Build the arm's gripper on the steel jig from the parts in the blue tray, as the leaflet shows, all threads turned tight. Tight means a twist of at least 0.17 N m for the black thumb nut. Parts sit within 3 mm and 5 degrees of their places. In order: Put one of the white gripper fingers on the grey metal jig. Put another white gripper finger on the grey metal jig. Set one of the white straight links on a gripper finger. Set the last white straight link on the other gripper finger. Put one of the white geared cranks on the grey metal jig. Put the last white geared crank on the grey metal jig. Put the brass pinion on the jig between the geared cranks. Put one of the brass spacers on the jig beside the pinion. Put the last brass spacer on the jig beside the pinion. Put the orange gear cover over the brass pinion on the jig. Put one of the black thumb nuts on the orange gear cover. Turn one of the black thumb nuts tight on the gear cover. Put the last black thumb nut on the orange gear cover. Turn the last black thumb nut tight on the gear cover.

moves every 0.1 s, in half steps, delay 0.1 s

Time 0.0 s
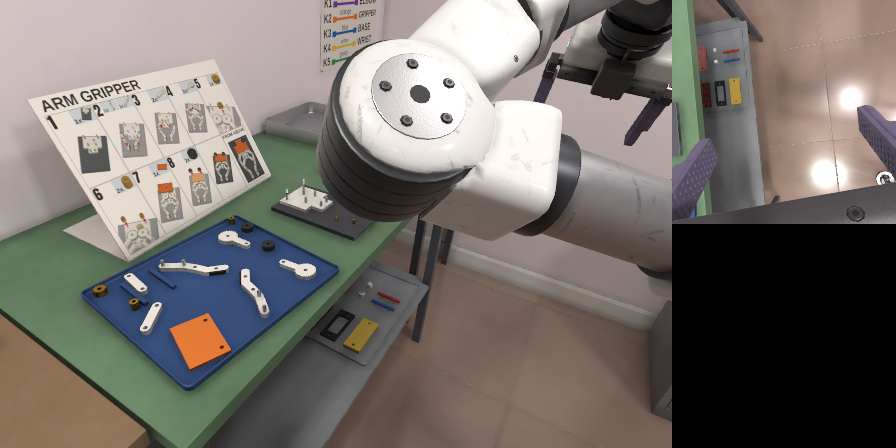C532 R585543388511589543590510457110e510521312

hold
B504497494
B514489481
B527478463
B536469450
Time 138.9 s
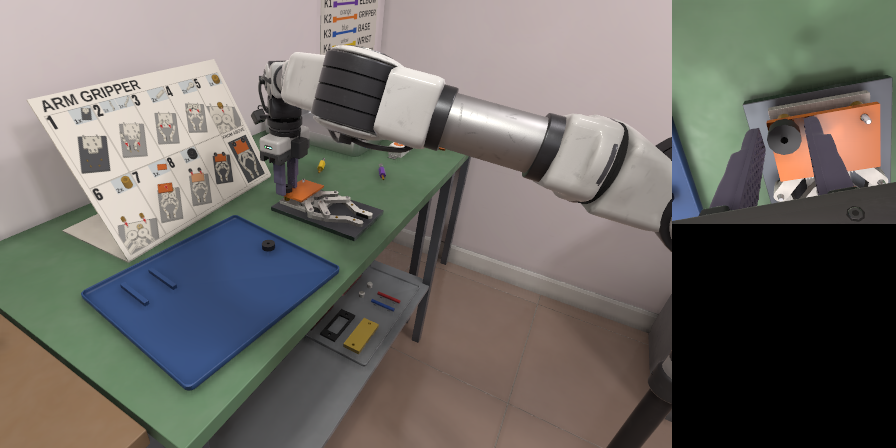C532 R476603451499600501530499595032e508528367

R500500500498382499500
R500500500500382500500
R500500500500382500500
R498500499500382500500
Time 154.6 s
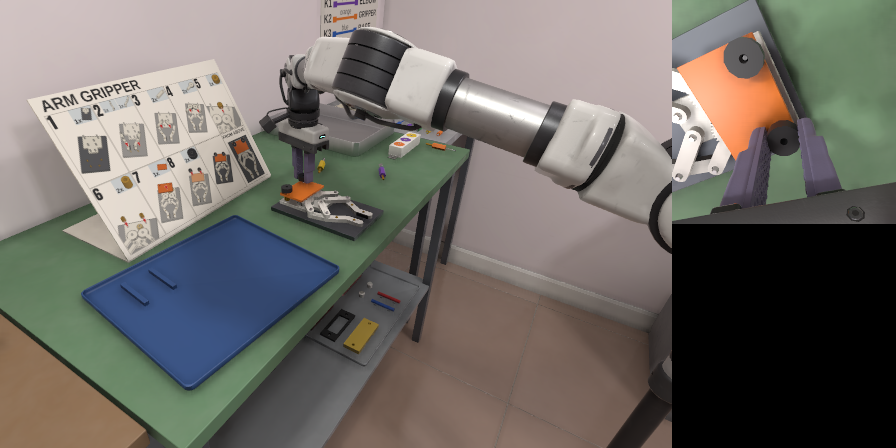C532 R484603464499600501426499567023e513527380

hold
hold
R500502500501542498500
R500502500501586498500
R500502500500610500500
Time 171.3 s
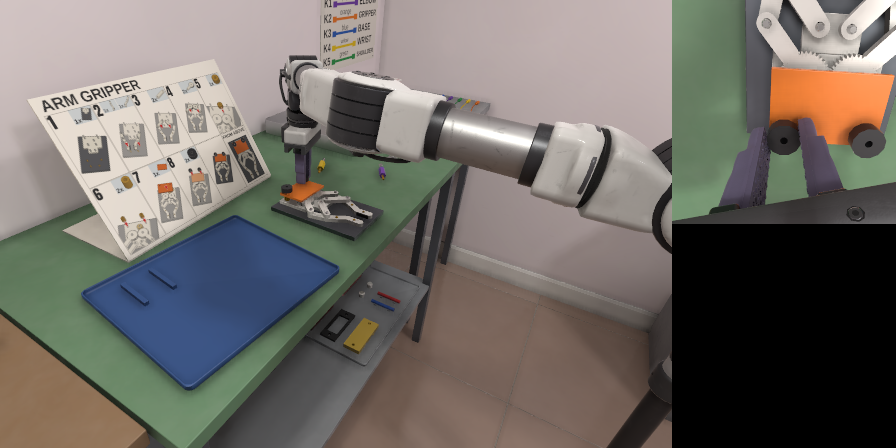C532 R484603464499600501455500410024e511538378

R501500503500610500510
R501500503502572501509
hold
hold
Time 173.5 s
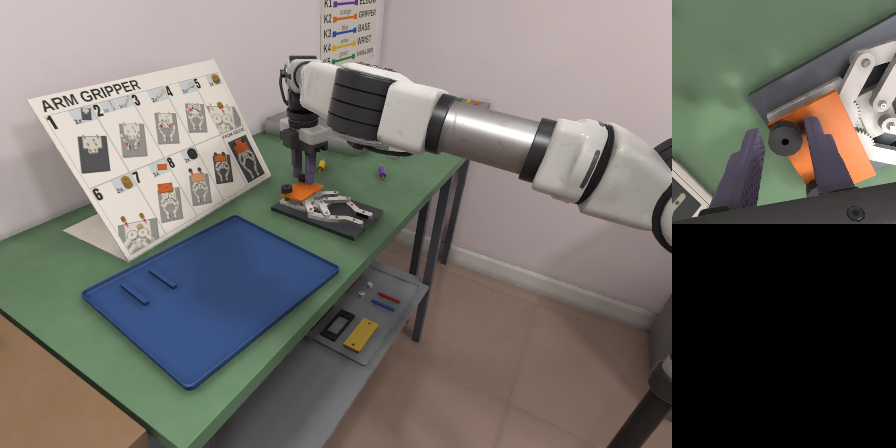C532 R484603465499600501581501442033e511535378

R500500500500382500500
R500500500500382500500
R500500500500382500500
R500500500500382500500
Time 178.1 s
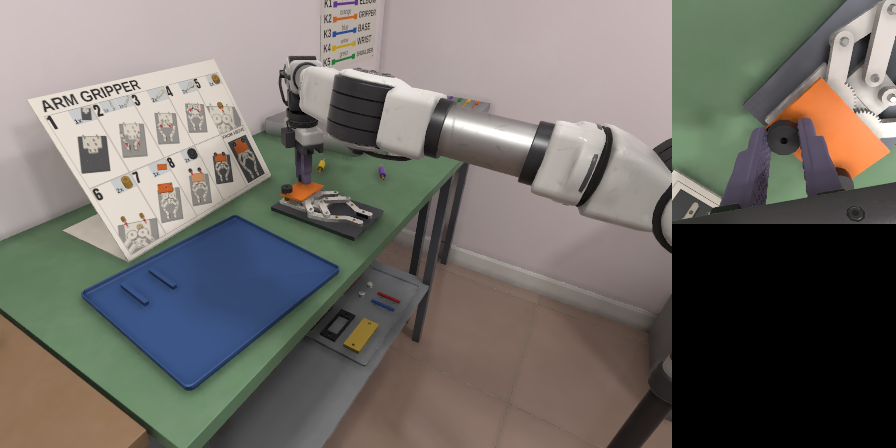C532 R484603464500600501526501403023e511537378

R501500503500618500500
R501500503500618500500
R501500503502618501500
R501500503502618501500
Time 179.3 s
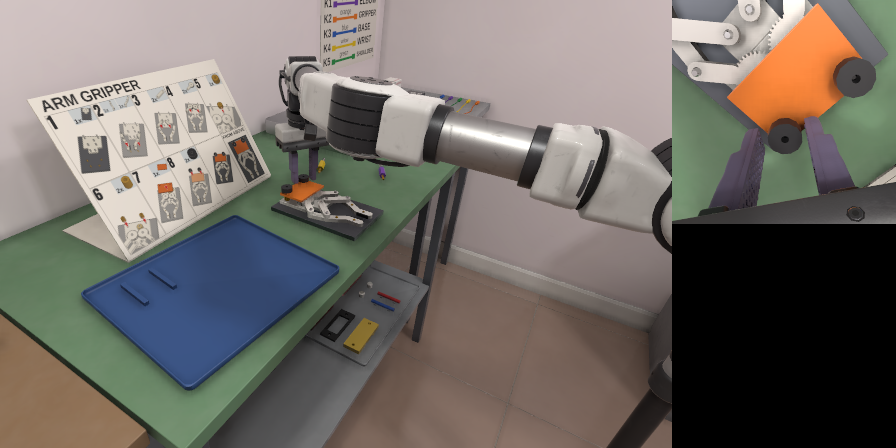C532 R484603465500600501411500454033e511539378

R500498500500454500500
R500500500500408500500
R498500499500382500500
R499500497500380500500e500484500
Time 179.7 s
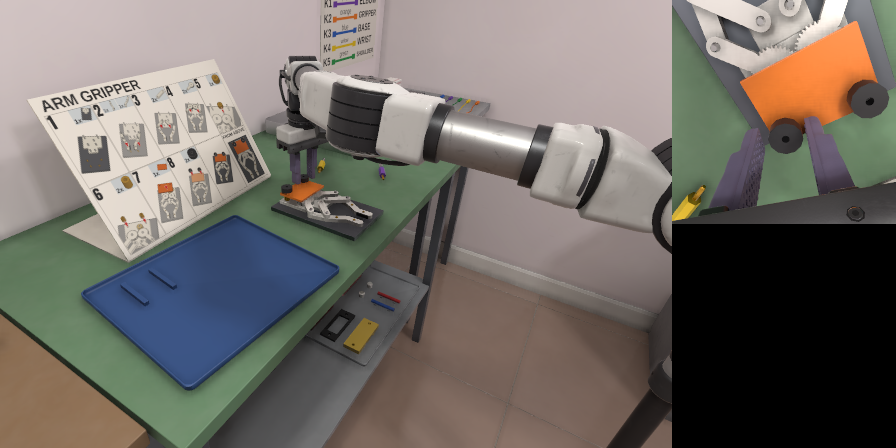C532 R484603465500600501444501417033e511539378

R501498498500380500500
R502498501500380500500
R500500500498380499500
R498500499498380499500
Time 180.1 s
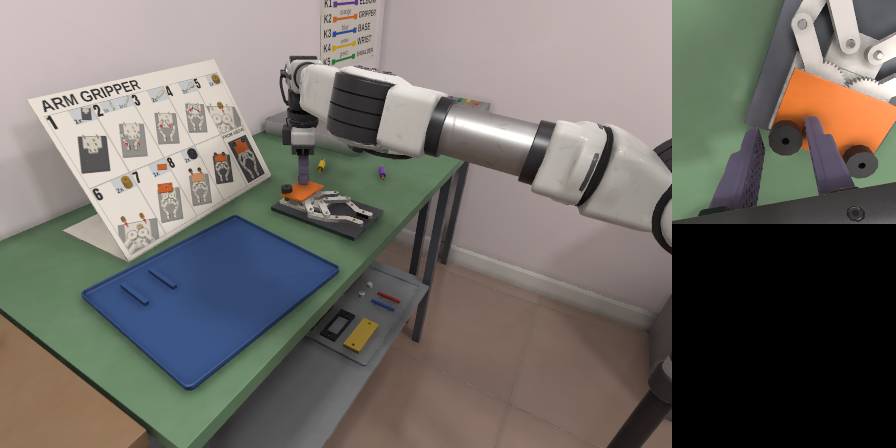C532 R484603465499600501524501403033e511536378

R500500500500380500500
R502500501500380500500
R500500500500380500500
R500500500500380500500
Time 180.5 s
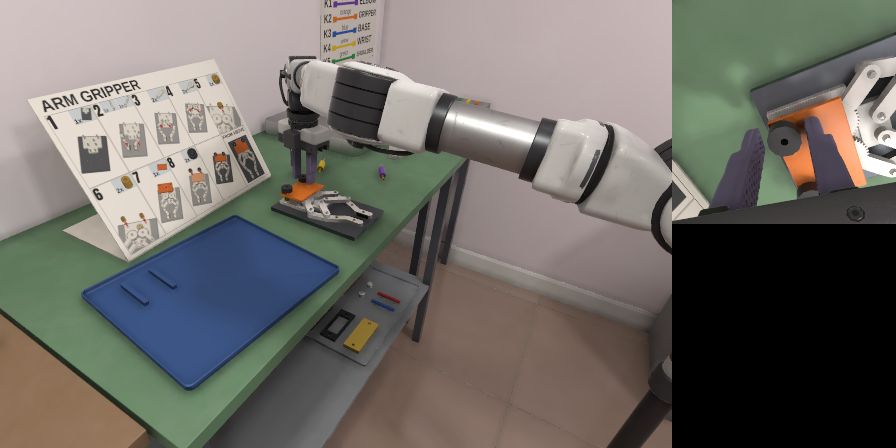C532 R484603465500600500588501453033e511535379

R500500500500380500500
R500500500500380500500
R500500500500380500500
R500500500500380500500
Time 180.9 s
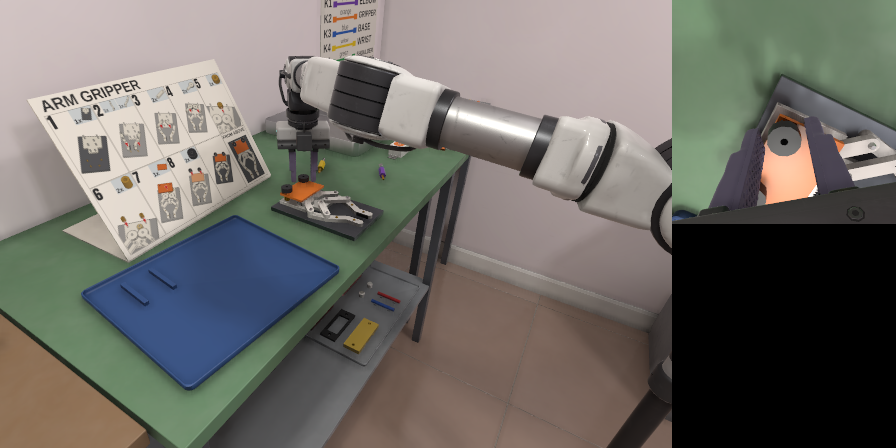C532 R484603465500600501594500534033e512533379

R500498500500380500500
R500498500500380500500
R500500500500380500500
R500500500500380500500
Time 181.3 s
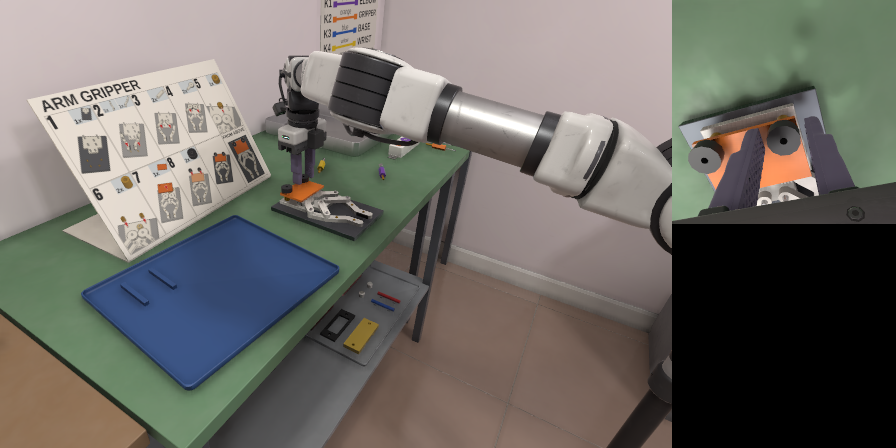C532 R484603465500600501538499592033e512531379

R500500500500380500500
R500498500500380500500
R500500500498380499500
R500500500498380499500
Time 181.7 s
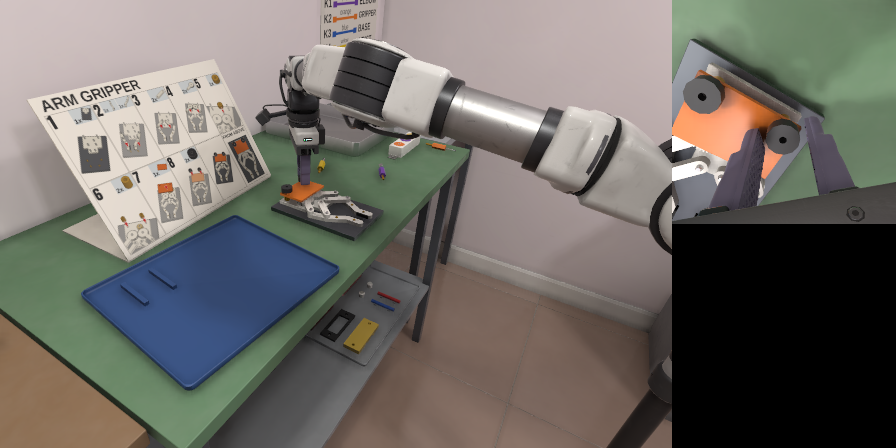C532 R484603465500600501457499590033e513529380

R500500500500380500500
R500500500500388500500
R500500500500426500500
hold
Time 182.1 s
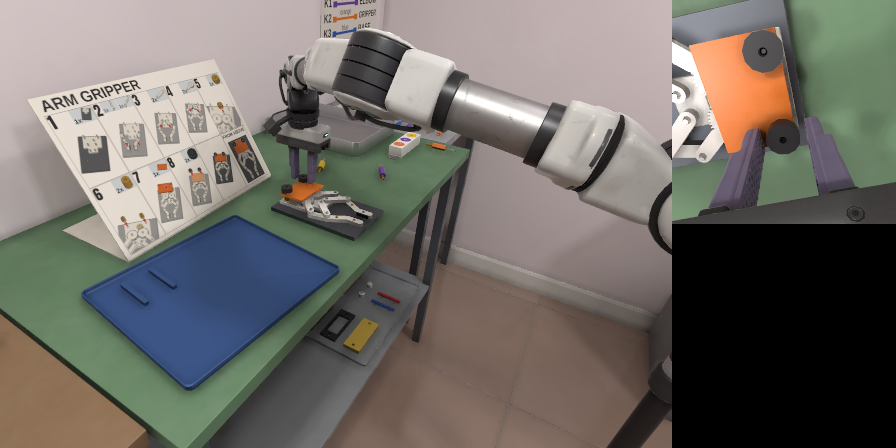C532 R484603465499600501408499539033e514527380

R500500500500494500500
R500500500500500500467
hold
hold
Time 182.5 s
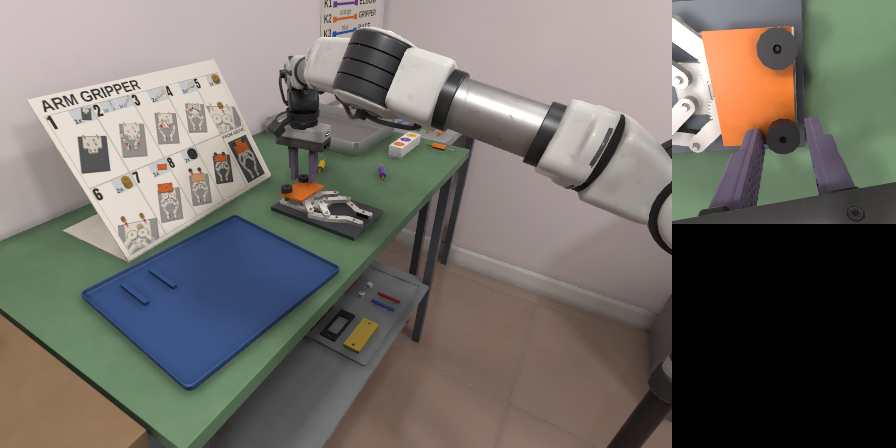C532 R484603465499600501407499537033e514527380

hold
hold
hold
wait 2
R500500500500546500500
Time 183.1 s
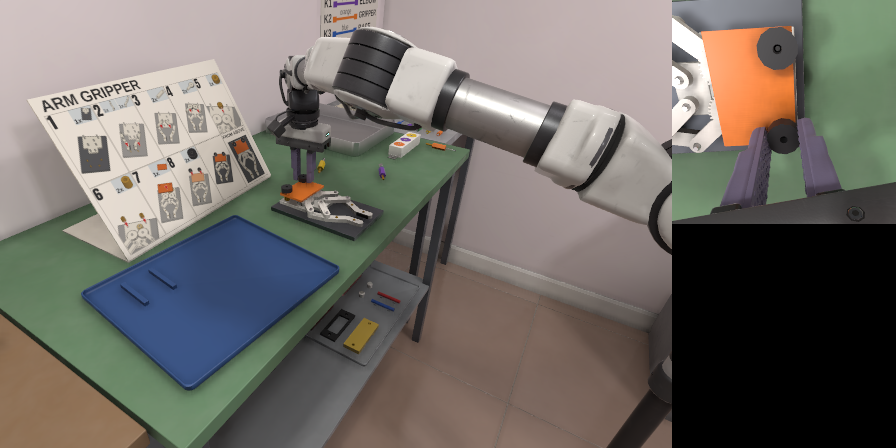C532 R484603465499600501407499537023e514527380

R500500500500592500500
R500500500500618500500
R500500500500620500500
R500500500500620500500
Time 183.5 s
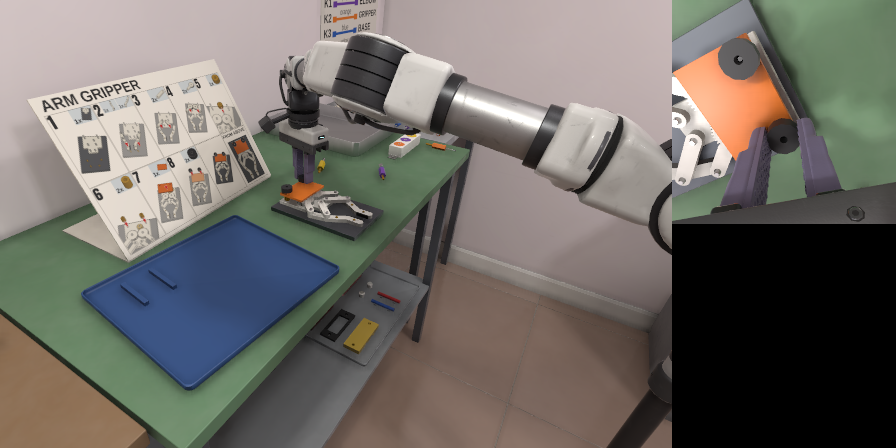C532 R484603465500600501445499584023e513529380

R500500500500620500500
R500500500500620500500
R500500500500620500500
R500500500502620501500
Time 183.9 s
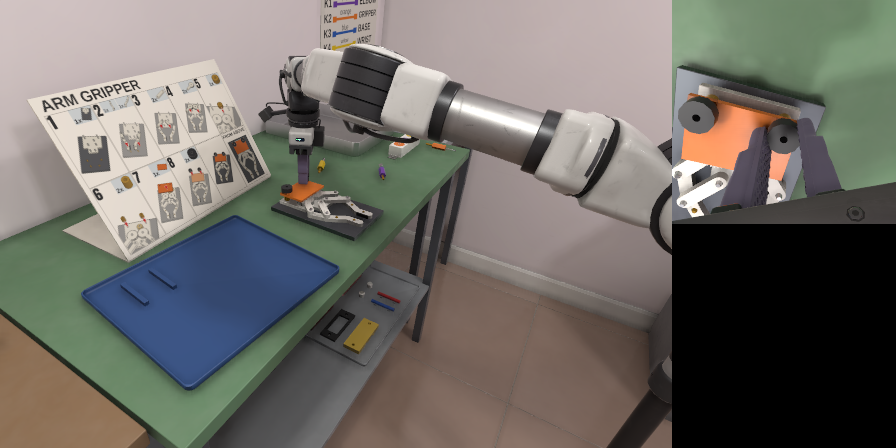C532 R485603464500600501525499597023e512532379

R499500502502620501500
R499500502502620501500
R499500502500620500500
R499500502500620500500
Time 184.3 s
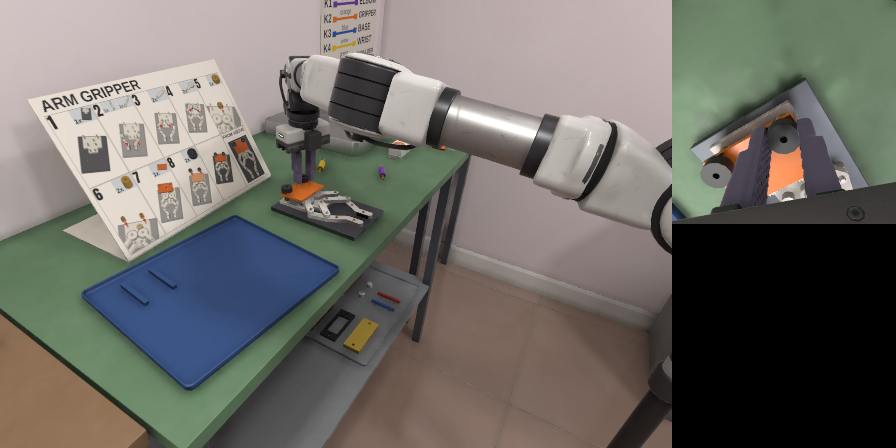C532 R484603464499600501588500547023e511534378

R499500502500620500500
R499500502501620498500
R499500502501620498500
R501500503501620498500
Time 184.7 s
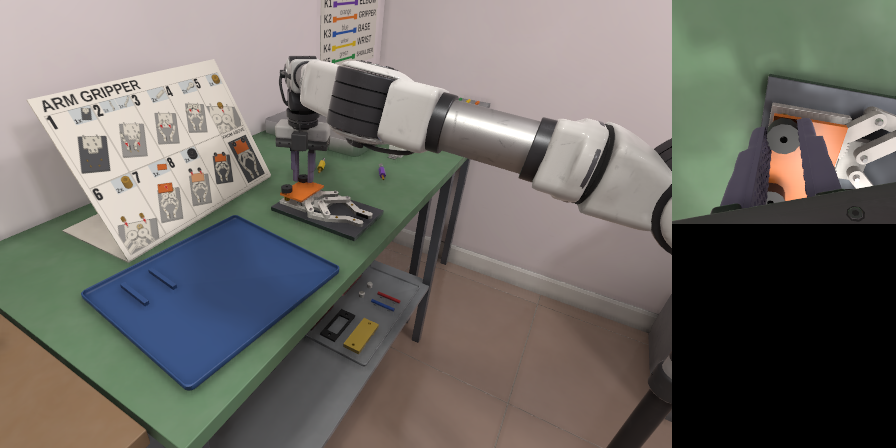C532 R484603464499600500594501466022e511536378

R501500503500620500500
R501500503500620500500
R501500503501620498500
R501500503501620498500
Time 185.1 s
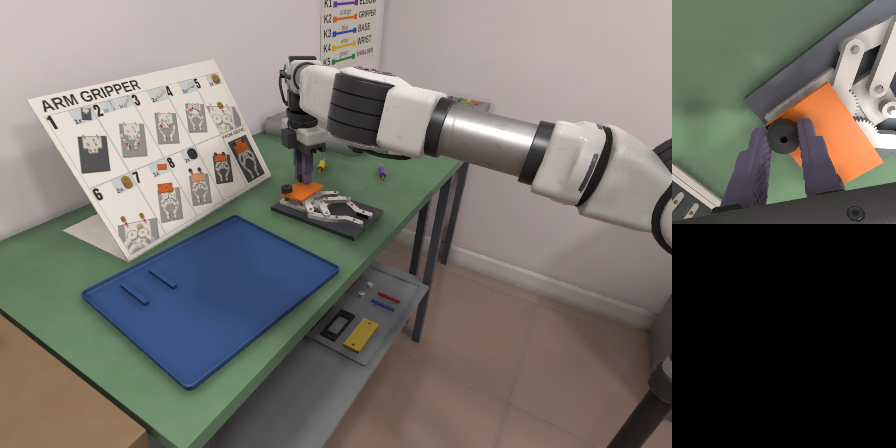C532 R484603464499600500538501408022e511537378

R502500501500620500500
R502500501502622501500
R502500501503622499500
R502500501501622498500
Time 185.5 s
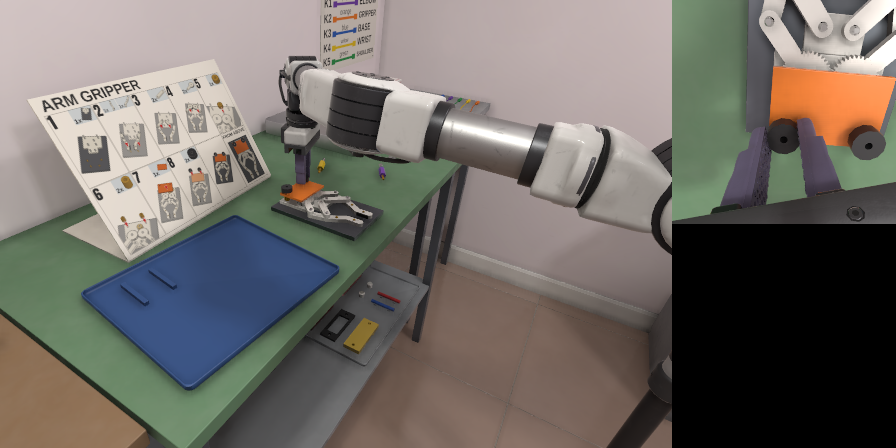C532 R484603464499600501457500410022e511538378

R502500501500614500500
R500500500500458500500
hold
hold
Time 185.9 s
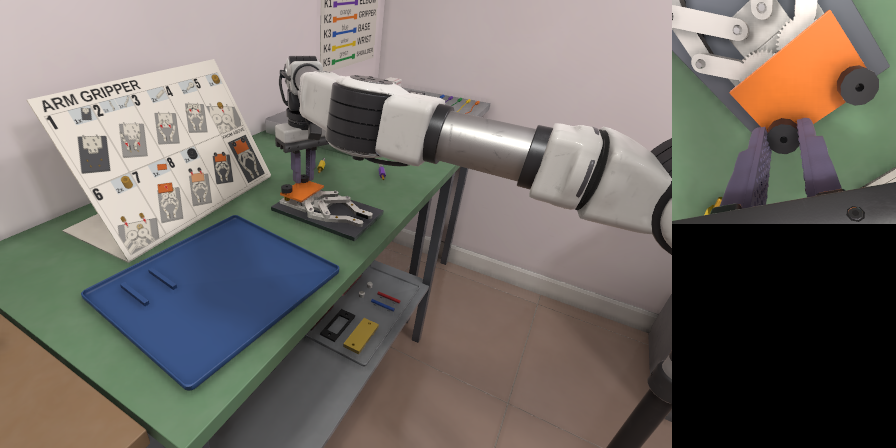C532 R484603464499600501432500427023e511539378

hold
hold
R500500500500510500500
R500500500500520500500
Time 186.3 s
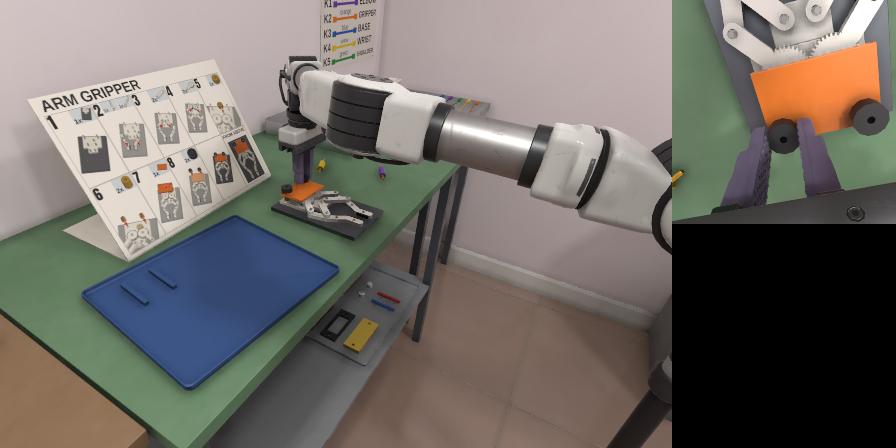C532 R484603464499600501446500416022e511538378

R500500500500520500500
hold
hold
R500500500500502500510
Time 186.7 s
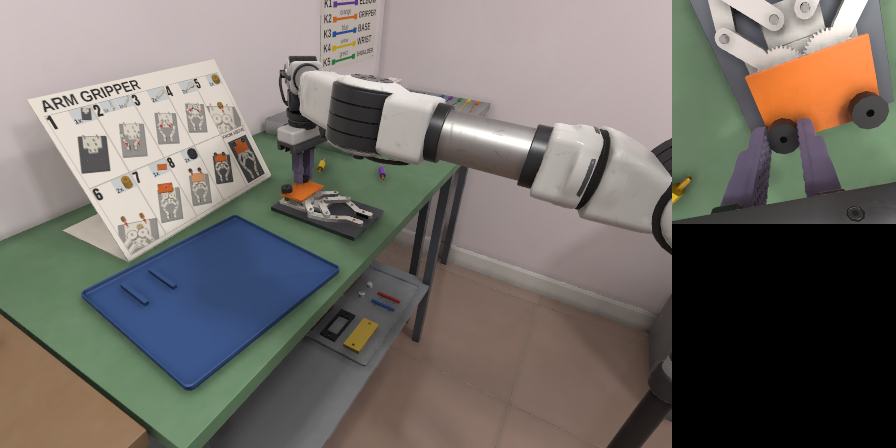C532 R484603464499600501439500421022e511539378

hold
hold
hold
hold
hold
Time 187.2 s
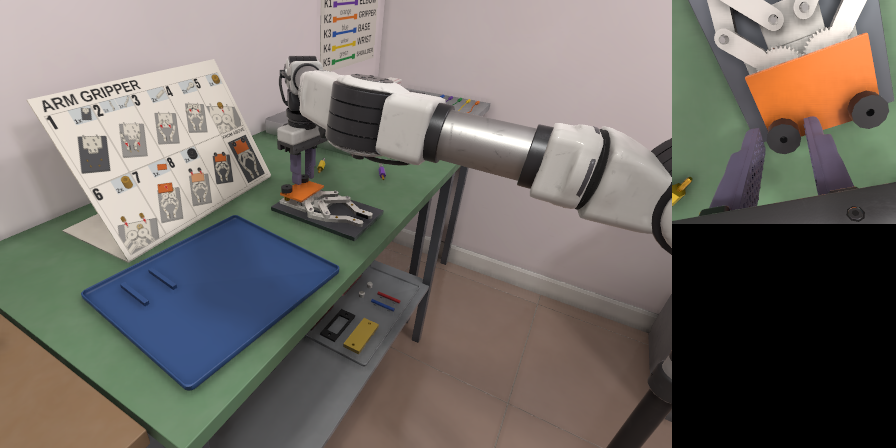C532 R484603464499600501438500421032e511539378

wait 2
R500490500
R500478500
R500462500505500503500
R500452500511500509538
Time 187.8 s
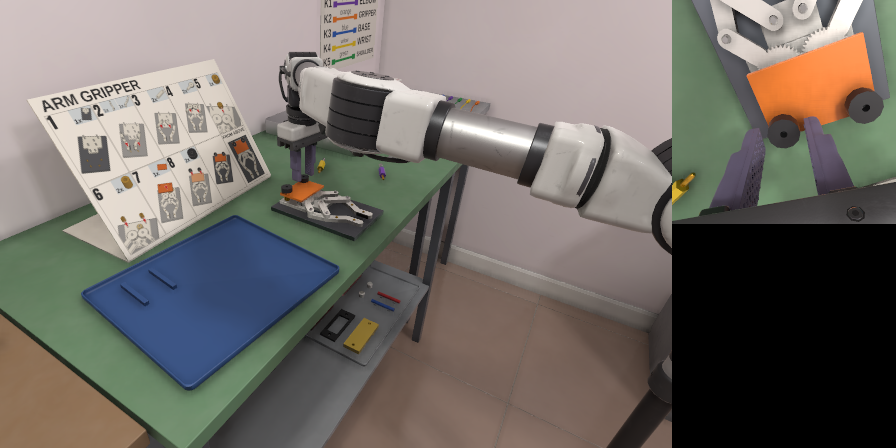C532 R484599465498600502438500422032e510537377

R501442496518500517500
R504438493525500521500
R509438489530500524500
R512440486530500527500
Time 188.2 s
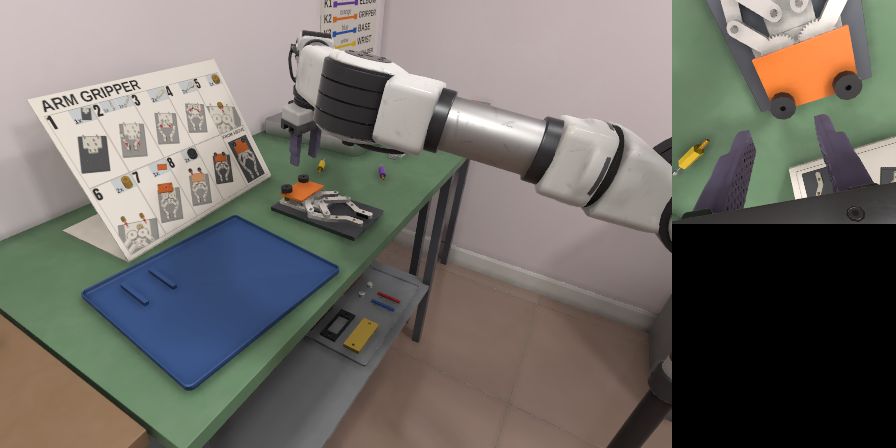C532 R485587463485597517438504422062e507528364

R514444483530500527500
R515450484531500525500
R517458482530500524500
R517464482530500524500
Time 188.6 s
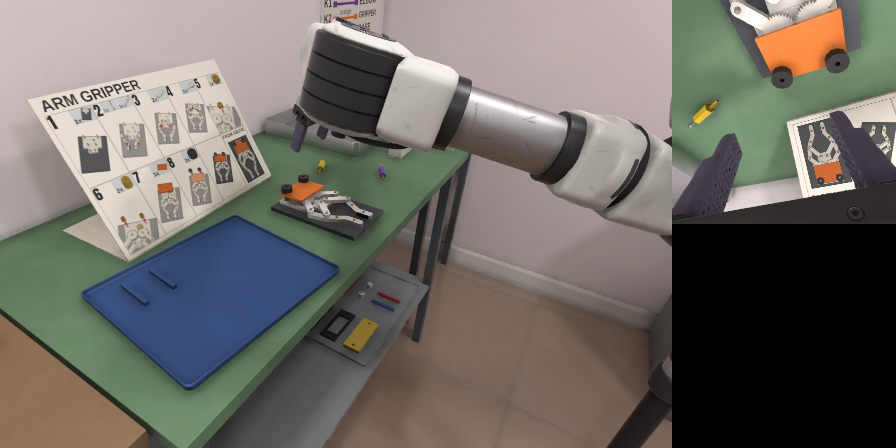C532 R488577460467587537437509423070e505521348

R514470483528500526500
R513478484528500526500
R510486488526500522500
R508492491521500516500
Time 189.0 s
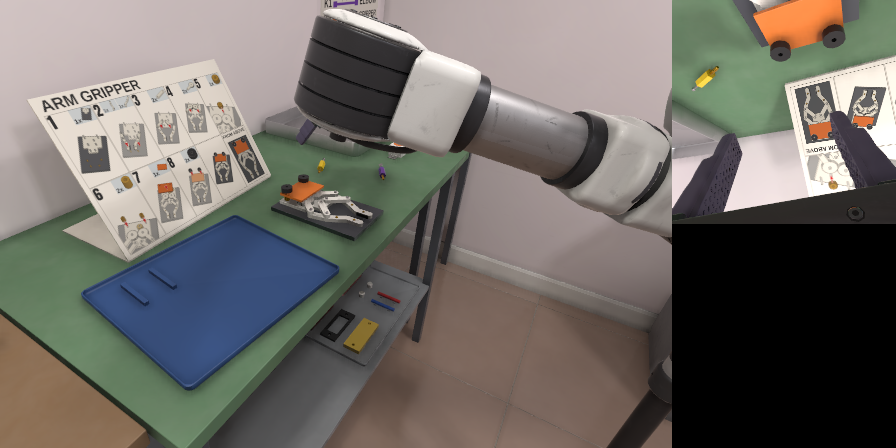C532 R491572457453571552435512425070e505519337

R505496496512500510500
hold
hold
hold
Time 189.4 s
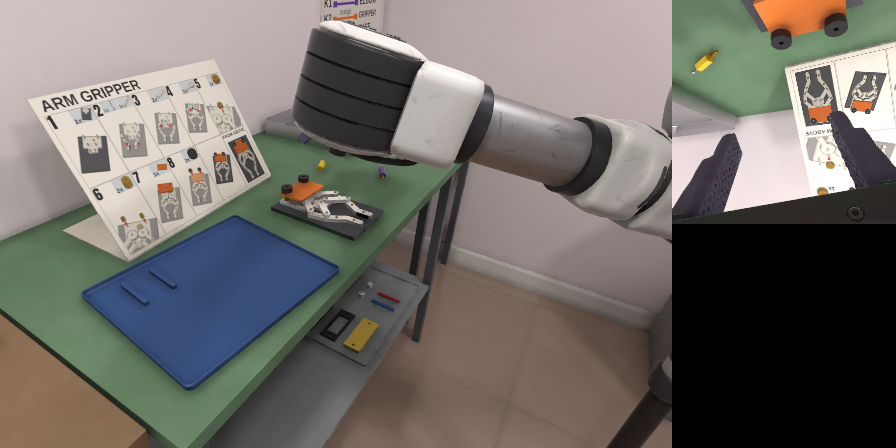C532 R491572456450566556434513426070e505520335

hold
hold
hold
hold
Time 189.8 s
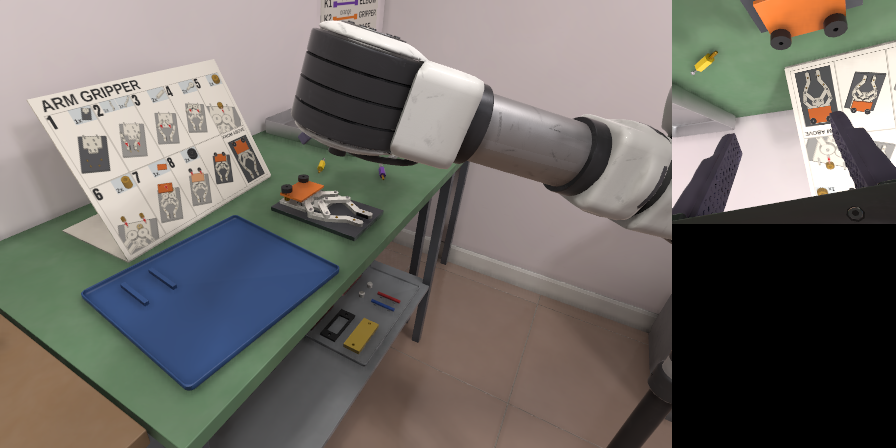C532 R491572456450566556434513426070e505520335

hold
hold
hold
hold
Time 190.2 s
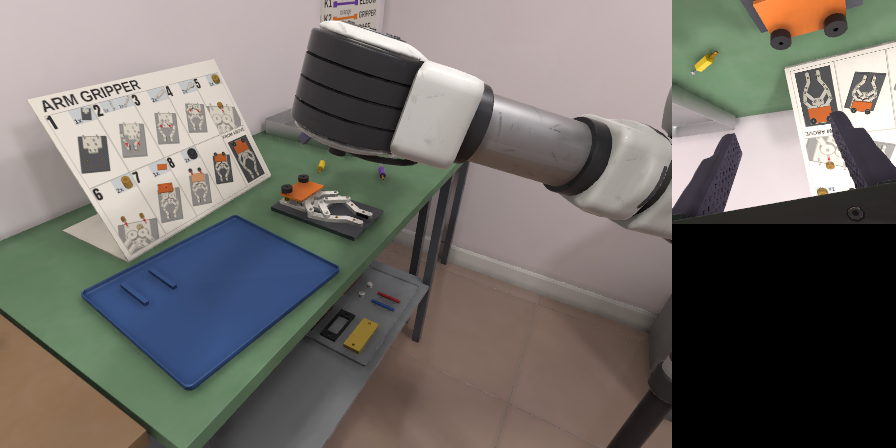C532 R491572456450566556434513426070e505520335

done
